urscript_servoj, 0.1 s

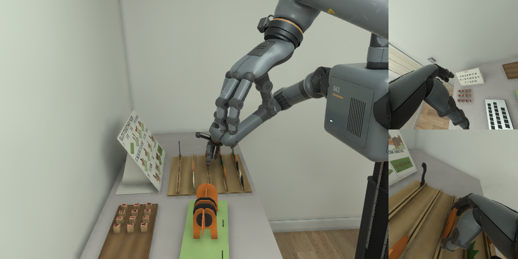R joints 11 66 -38 100 27 -89 142, 494 -496 53, 20 -3 -98, -21 -98 -2, 71, tips 17 2 123, 28 91 124, 6 89 124, -16 84 121. L joints 99 96 -66 95 -95 91 -134, 539 333 533, 0 0 -100, -91 -42 0, 96, tips 17 13 122, 29 -106 123, 6 -107 125, -18 -107 121. Torso joints 770. Base. Camera 686 844 701, -9 -94 -34, -99 11 -4
servoj([0.1939, 1.1522, -0.6669, 1.7528, 0.4757, -1.5567, 2.4720]) # right
rq_move(66) # right
set_thumb([0.017, 0.002, 0.123]) # right
set_index([0.028, 0.091, 0.124]) # right
set_middle([0.006, 0.089, 0.124]) # right
set_ring([-0.016, 0.084, 0.121]) # right
servoj([1.7356, 1.6681, -1.1519, 1.6583, -1.6548, 1.5940, -2.3470]) # left
rq_move(0) # left
set_thumb([0.017, 0.013, 0.122]) # left
set_index([0.029, -0.106, 0.123]) # left
set_middle([0.006, -0.107, 0.125]) # left
set_ring([-0.018, -0.107, 0.121]) # left
set_torso([0.770])
set_base([0.000, 0.000, 0.0000])

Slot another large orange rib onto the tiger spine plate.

servoj([0.1882, 1.1701, -0.6464, 1.7817, 0.4904, -1.5763, 2.4674]) # right
rq_move(106) # right
set_thumb([0.017, 0.006, 0.123]) # right
set_index([0.028, 0.088, 0.125]) # right
set_middle([0.006, 0.088, 0.124]) # right
servoj([1.7355, 1.6689, -1.1518, 1.6590, -1.6545, 1.5938, -2.3470]) # left
